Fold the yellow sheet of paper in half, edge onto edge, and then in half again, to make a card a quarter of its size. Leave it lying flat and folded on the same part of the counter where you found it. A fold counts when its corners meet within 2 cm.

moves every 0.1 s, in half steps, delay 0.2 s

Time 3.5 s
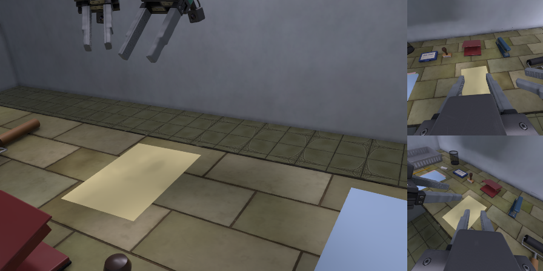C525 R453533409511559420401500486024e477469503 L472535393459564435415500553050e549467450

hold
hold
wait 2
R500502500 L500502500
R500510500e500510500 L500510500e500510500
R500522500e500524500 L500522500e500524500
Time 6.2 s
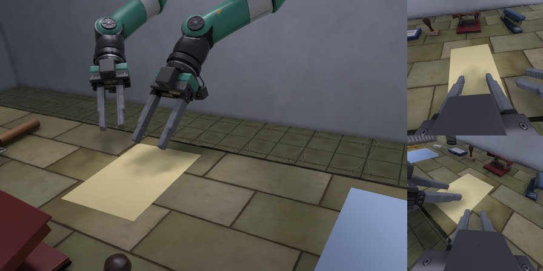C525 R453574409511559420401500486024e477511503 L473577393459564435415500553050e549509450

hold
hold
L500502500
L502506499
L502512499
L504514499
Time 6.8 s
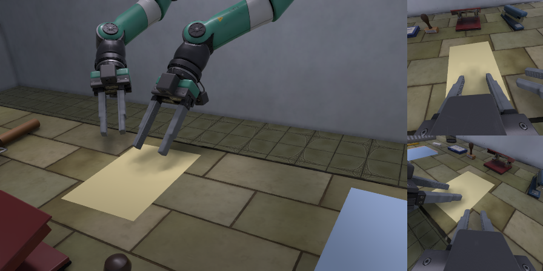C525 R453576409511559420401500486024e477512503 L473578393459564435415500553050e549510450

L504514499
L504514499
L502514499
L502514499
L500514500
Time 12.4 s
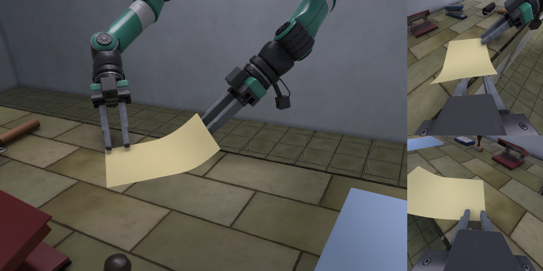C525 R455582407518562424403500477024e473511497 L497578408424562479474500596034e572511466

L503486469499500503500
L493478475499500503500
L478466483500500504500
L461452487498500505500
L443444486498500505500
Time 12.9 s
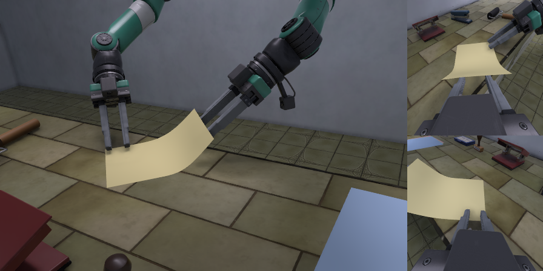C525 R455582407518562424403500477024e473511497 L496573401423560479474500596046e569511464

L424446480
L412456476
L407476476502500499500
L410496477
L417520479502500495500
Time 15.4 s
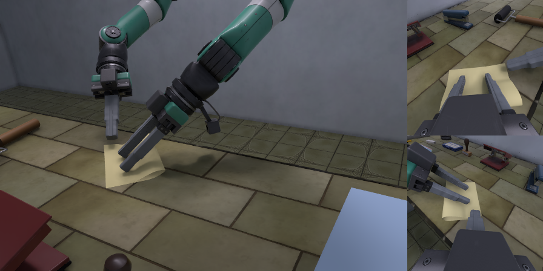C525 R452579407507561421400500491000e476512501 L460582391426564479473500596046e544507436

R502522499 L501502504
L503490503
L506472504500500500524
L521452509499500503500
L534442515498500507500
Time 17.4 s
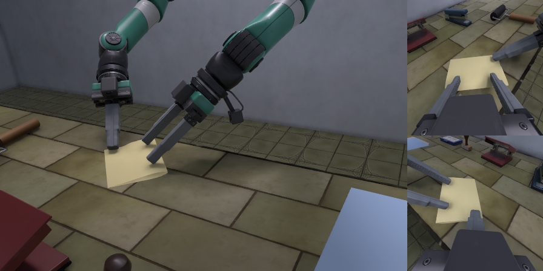C525 R453582406507562422400500491000e475512499 L473578396425563479473500596061e558511448

R546472476497488499540 L595490530497486508460
R563488463497486499540 L595492530497486508460
R564494460500484500534 L595494530497486508468
R550502453503482501500 L586504529498484505500
R533510447507482502500 L573514528497482503500
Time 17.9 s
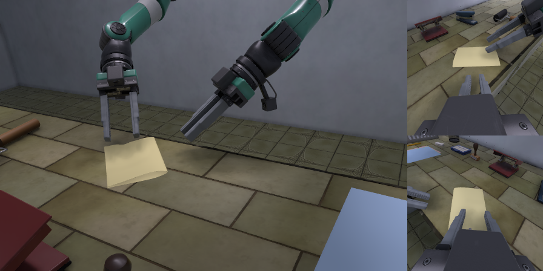C525 R462575401514560422402500482058e476512499 L494576403425558470463500593003e572511465

R516510457504486500500 L565522529499480503500
L561524526499480503500
L544518519
L521508509
hold
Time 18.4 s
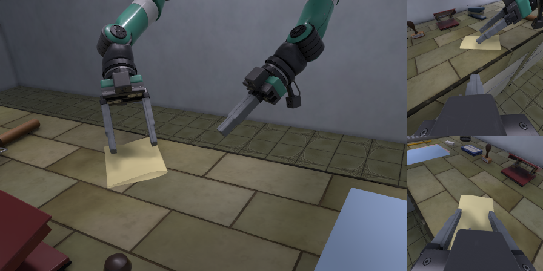C525 R467577393521563425404500473063e473511491 L509580409428556459450500587000e576508477

hold
hold
R499508498503498501500 L511522506
R497518499505498502500 L520542512501500497500
R497526499 L518554512
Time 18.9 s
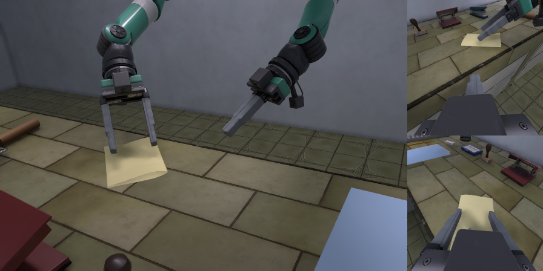C525 R467577393521563425404500473063e473510490 L510581410428556459450500587000e576508478

R499528498 L509550507
R499524498 L503534503
R500520500 L502516499
R499510503501500497500
R506504504502498495500
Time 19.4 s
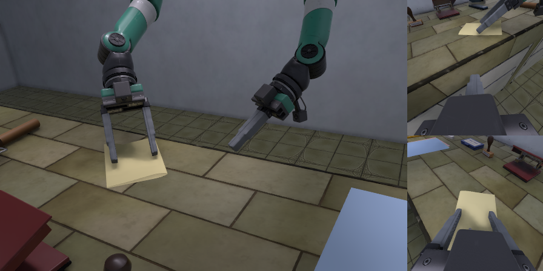C525 R466582393521564426404500472063e471509486 L512590411429557459450500587000e573509474

R533504524502490495500
R565504546503482497500
R589504564501476497500
R598504570501474497500 L498500501
R598504570501472497500 L484502491
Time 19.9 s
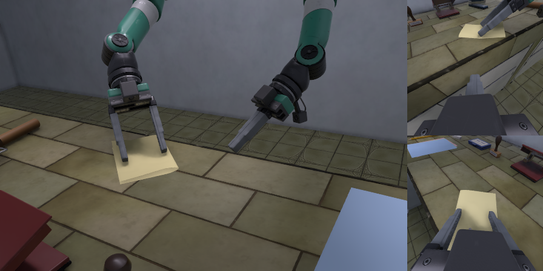C525 R475582399528564429407502464063e474511492 L512590411429557459450500587000e572509474

R592504565502474499500 L469502482
R563504546502482499500 L464498480
R533504526 L467488481
R513504510503496497500 L479476489
L489464494
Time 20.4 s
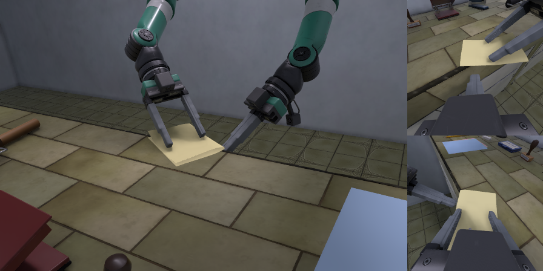C525 R491582410539564434413501451063e478512502 L507589408429557459450500587000e574510469

R503504503 L497460499
R500504500 L499460496
R489504478502504499500 L484472474500504500500
R476504456502508499500 L467486448500508500500
R465504436502510499500 L452494426500510500500
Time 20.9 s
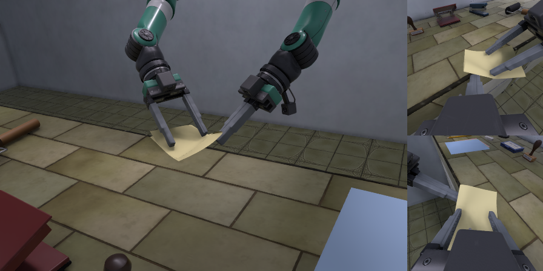C525 R491582409539564434413502450063e478512501 L505582406429557459451500587000e576509472

R461504432502510499500 L450496421500510500500
R463504433502512499500 L451498423502510499500
R465504438502512499500 L453496428502510499500
R477506457501508502500 L459488454501508497500
R488508479500504504500 L465482488
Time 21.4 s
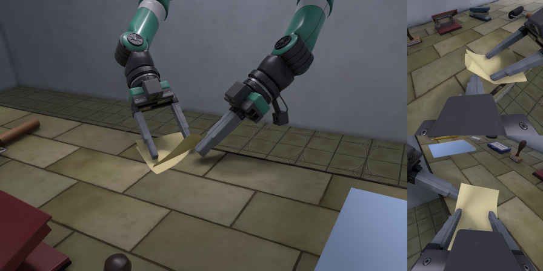C525 R483582395534564431409502458063e474510487 L494581389426557465458500591000e565512455

L465480514502502493500
L459480520505500492500
L453484518505500490500
L458490518505500492500
L468496517502500495500
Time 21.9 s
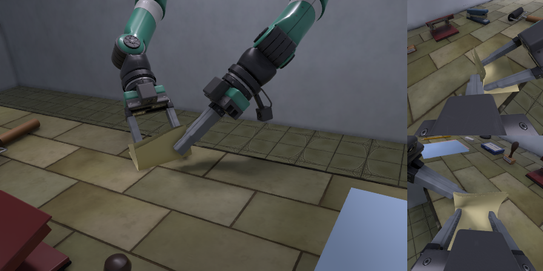C525 R481582392531564429409500459063e473509485 L485577389428562468459500591000e563512452

L480498514
R501506504 L486484518
L488468524
R501502504 L491470521
R500496506 L494484513
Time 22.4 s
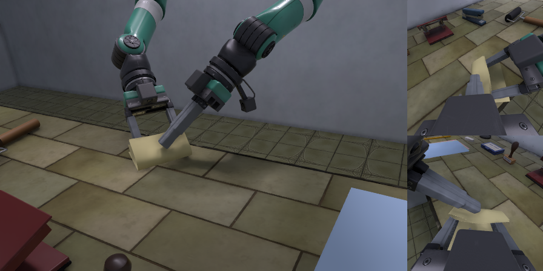C525 R481582392531564429409500459063e473509485 L479574393430564468459501591000e563512453

R494490517 L497500510
R487486533 L496512512
R477486552 L493526516
R469490565 L492538518
R469492565 L493544516
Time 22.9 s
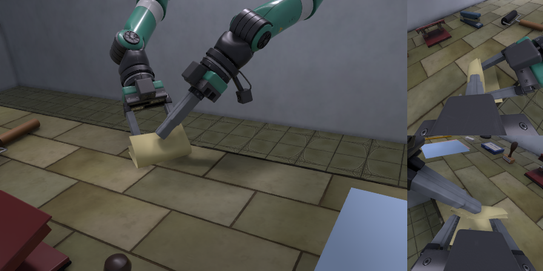C525 R479580397531564430409500459063e474511491 L478574396430564469459500591000e564512454

R475496557 L496544512
R485498534 L498536505
L499526503
L500516500
hold
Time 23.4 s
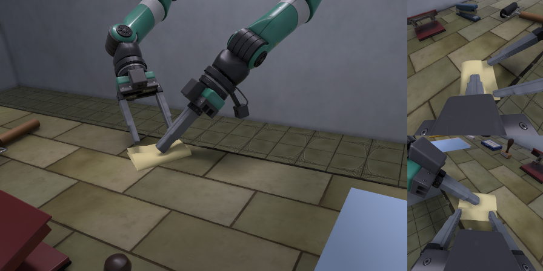C525 R474579408531564430409500459063e476512500 L477582398430564469459500591000e561512452

hold
hold
R499508503
R497516503500498500500
R496522501
R498520501 L503506501501500497500
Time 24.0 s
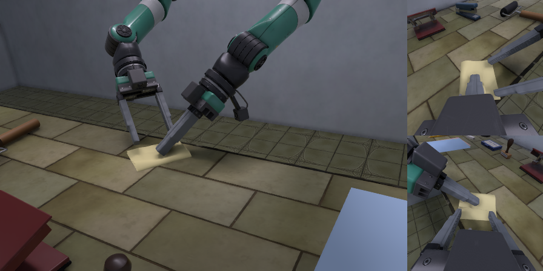C525 R474580408531564430409500459063e476512500 L477582398430564468459500591000e561512452

hold
L501506502
L498506507
L496506512
L494506517
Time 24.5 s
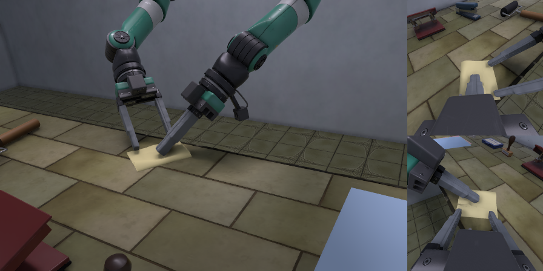C525 R474582408532564430409500458063e475512499 L477582398430564468459500591000e561512452

R501506502 L493506520502500499500
L492506523
L493506522
L494506524
L493506522
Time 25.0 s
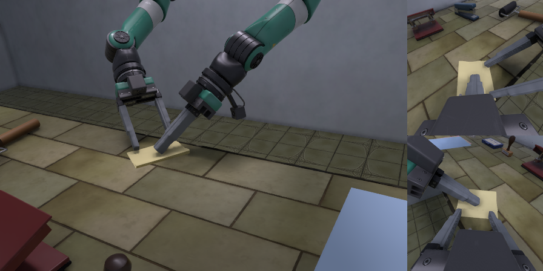C525 R474582408532564430409500458063e475512499 L475582401430564468459501591000e561512452

L493506522
L493506522
hold
hold
L501506508
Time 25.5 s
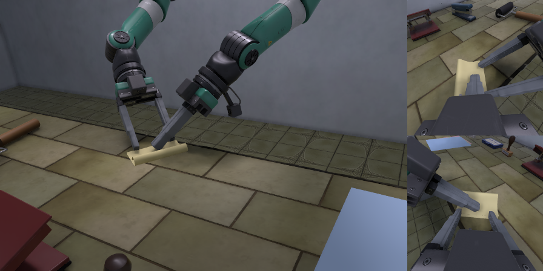C525 R474582408532564430409500458063e475512499 L474582405430563468459501591000e562512453

hold
hold
R500498500
R499488503503502501490
R489480515502508499490
R475474525500516500490
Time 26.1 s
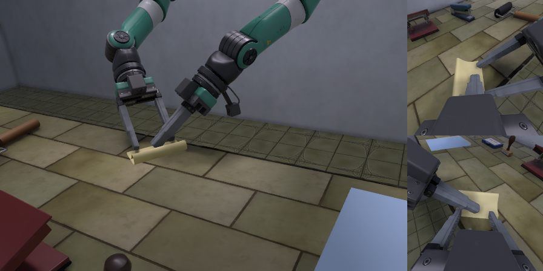C525 R474582408532564430409500458058e476512499 L473582405430563468459501591000e562512453

R453464507495522498460
R444458477492520497460
R464464441492510497466
R497474420493500498500
R522492419497492499500
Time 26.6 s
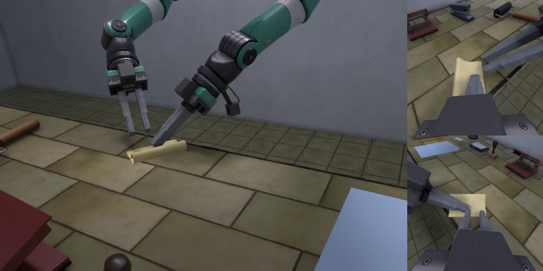C525 R465574406524562425405500470005e477512501 L473582405430564468459500591000e562512453

R529506431503490501500
R520508458
R512506480
hold
hold
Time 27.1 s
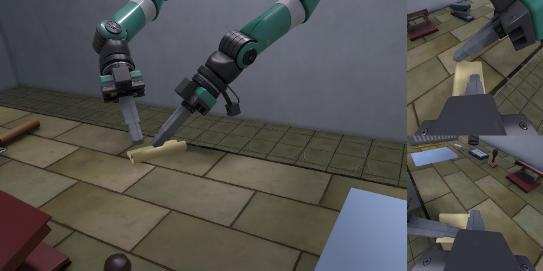C525 R469574392527562426406500465000e472510490 L473582405430564468459500591000e562512453

hold
R501516502503492501500
R501530502507484502500
R500538500
R501538497
R502534499
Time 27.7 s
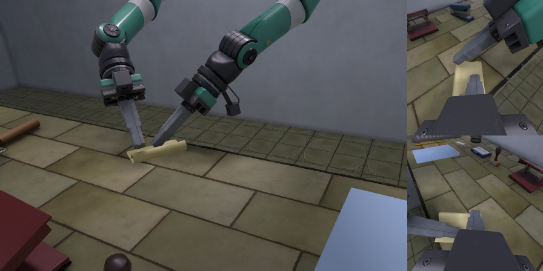C525 R469577392531564429408500460000e470509485 L473582405430563468459500591000e562512453

R502526499
R501514502501500502500
R501508502
hold
hold
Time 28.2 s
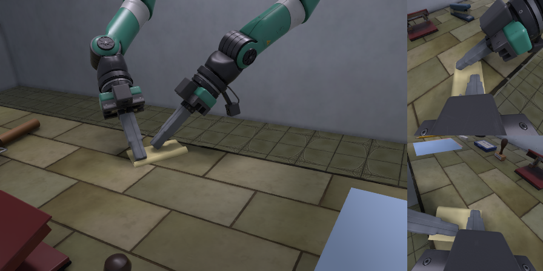C525 R469582392532564430409500459000e468508481 L473582405430564468459500591000e562512453

hold
L506490504
L510476503
L527460492499498503500
L545456478498498505500
L556468474498500505500
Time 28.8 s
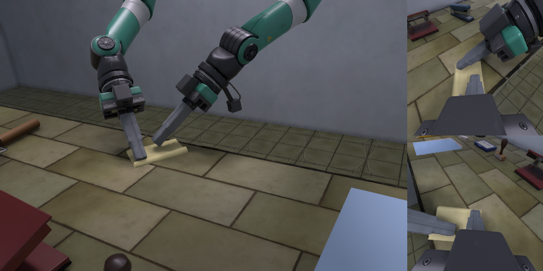C525 R469582392532564430409500459000e468508481 L475579405430564468459500591000e565512455

L550486474
L534512483499500498500
L515532490502500495500
L505540496
L501536497
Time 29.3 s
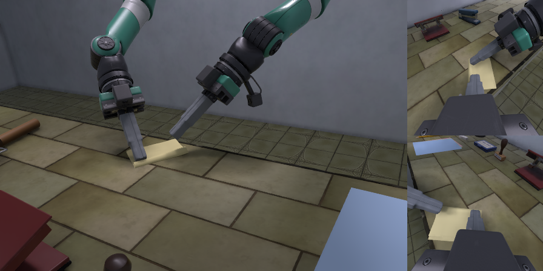C525 R469582392532564430409500459000e468508481 L485577401429563468459500591000e569512458

L500526500
L501518502
L501512502
L503508501501500497500
hold
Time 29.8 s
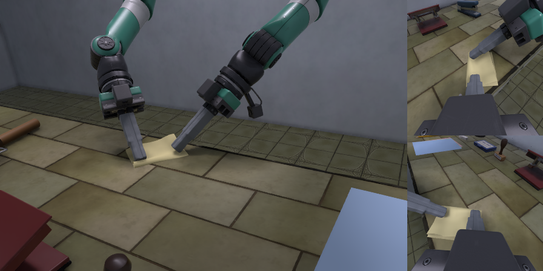C525 R469582392532564430409500459000e468508481 L484582400429563468459500591000e566512456

hold
hold
L501490502
L501472502
L488458509499500503500
L473458515498498505500
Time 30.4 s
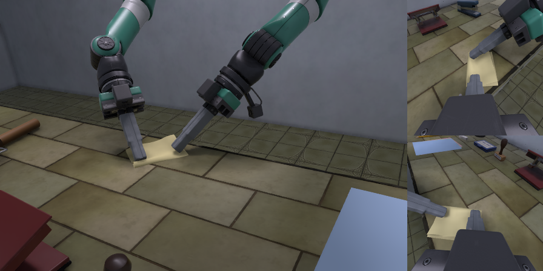C525 R469582392532564430409500459000e468508481 L484581401430564469459500591000e567512457

L453478518
L442502516500500500500
L453524512
L475534507502500495500
L495536504
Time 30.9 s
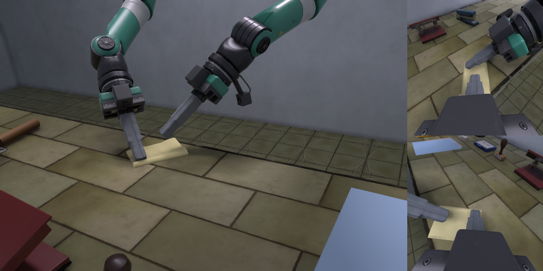C525 R469582392532564430409500459000e468508481 L476577403429563468459500591000e565512455

R503506503 L501528502
R503492501 L503518501
R503476501
R497450503497506499500
R493438509494514496500
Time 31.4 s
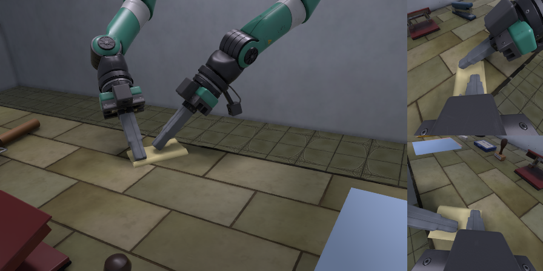C525 R470582392532564430409500459000e469508483 L474582404430564468458500591000e562512453

R493452509494514496500
R498476505
hold
R500498500
hold
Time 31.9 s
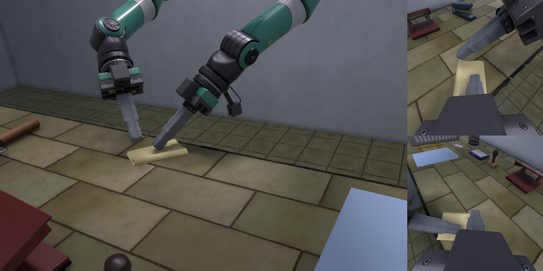C525 R469572393528562426406501465000e472510490 L474582404430564468458500591000e562512453

R498498505498500501517 L501504497500498500500
R487494527498508501500 L495504481500488500500
R473488551496516500533 L487504462501476497500
R461484571493522498500 L483506451501468497500
R459482576492522497540 L481504445502464499500
R459482576493522498540 L483504444500464500500
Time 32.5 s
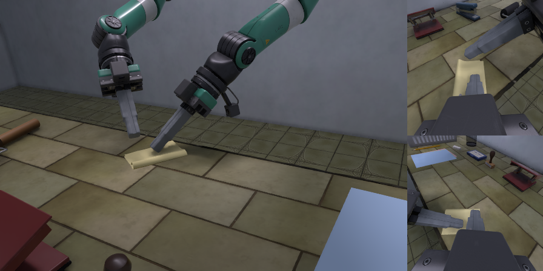C525 R465571399523561424404500471000e476512499 L473582400433564462451500587000e558512451

R460482575493524498540 L482504443499464498500
R459480578493528498540 L482504443499462498500
R461478582493532498540 L485504446499464498500
R461476583494536500535 L492504462500474500500
R464478580494534500500
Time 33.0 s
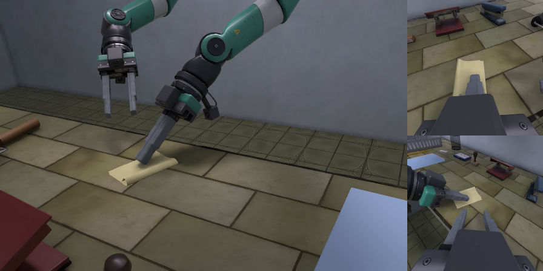C525 R456566416509556417401500490052e486511515 L468582388446564445429500570000e545509445

R476484554496524501500 L502504493
R489492526 L503504497501498497500
hold
hold
hold
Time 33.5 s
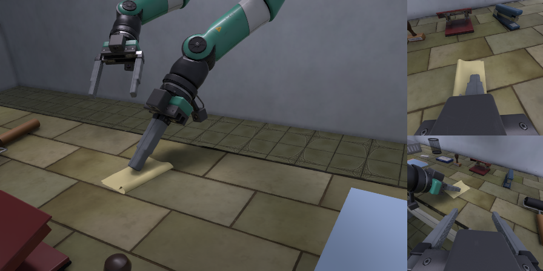C525 R450563429493553416400500508080e496508521 L467582384450564441423500564000e542508443

L504490499
L504474500500500500510
L507450502495500504500
L513436506492500507528
L538442520490502508500
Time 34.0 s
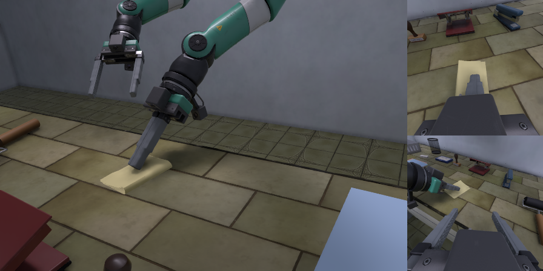C525 R450563429493553416400500508080e496508521 L467580384451564441423500564000e546509445

L562454532492504507530
L580466542491506505500
L586468544491506505521
L586470544491508505500
L587470543494508507521
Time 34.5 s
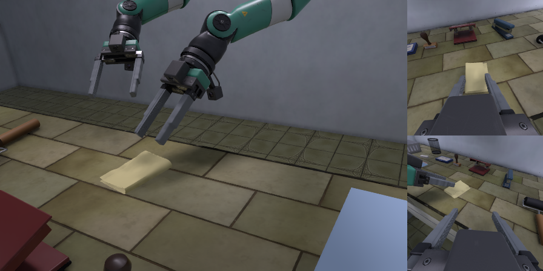C525 R450563429493553416400500508080e496508521 L479568390446558439425500566051e566512455

L587470543494508507500
L582472541494506507500
L556480530
hold
L505498502498500501500
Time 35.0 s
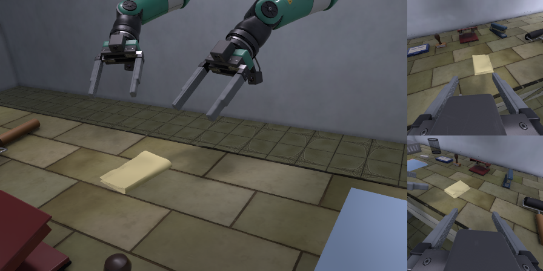C525 R450563429493553416400500508080e496508521 L498562400440553440429500571080e586508466

hold
hold
hold
hold
hold
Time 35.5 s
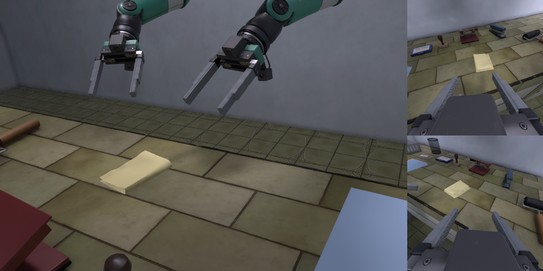C525 R450563429493553416400500508080e496508521 L499561401440552439429500571080e586508467

hold
hold
hold
hold
hold
